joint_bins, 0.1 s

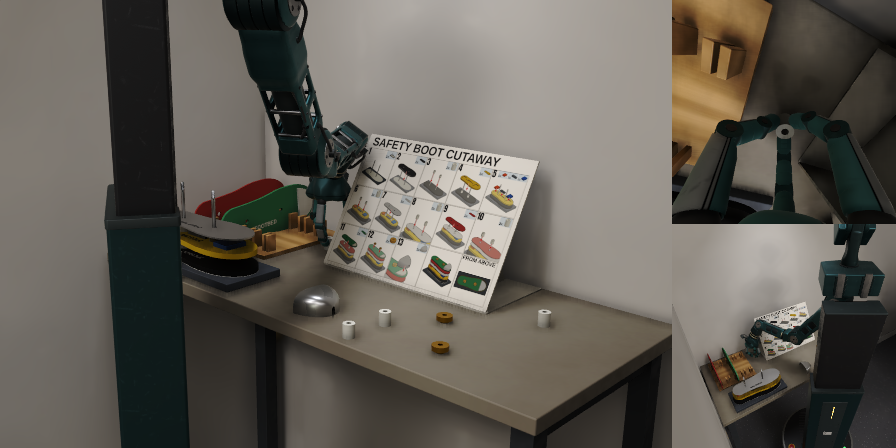R joints -59 29 63 34 -71 118, 284 459 92, 0 0 -100, 44 -90 0, 16, tips 0 -14 152, 13 8 152, -16 9 152. Torso joints 734. Base. Camera -120 -1419 662, 21 94 -27, 98 -22 0

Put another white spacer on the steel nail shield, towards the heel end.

127 127 138 126 121 134 2 128 128 128 128 128 128 128 128 128 128 128 128 128
